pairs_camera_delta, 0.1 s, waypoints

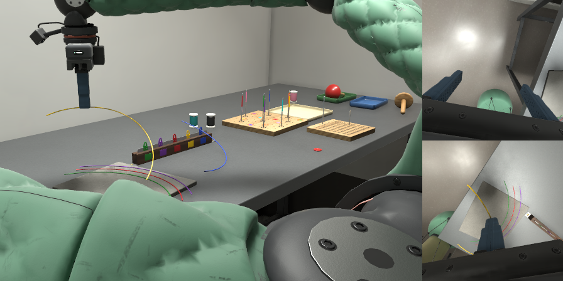R -259 -79 1028, 0 96 28, -16 -27 95, 0. L -473 -13 855, -1 96 28, 72 -19 67, 110. Camera 398, 1 -96 -28

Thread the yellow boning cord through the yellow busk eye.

R: position x=+0 y=+0 z=+0 rotation rx=+0.4 ry=+0.4 rz=+0.5 | L: position x=+0 y=+0 z=-1 rotation rx=+0.0 ry=+0.0 rz=+0.1
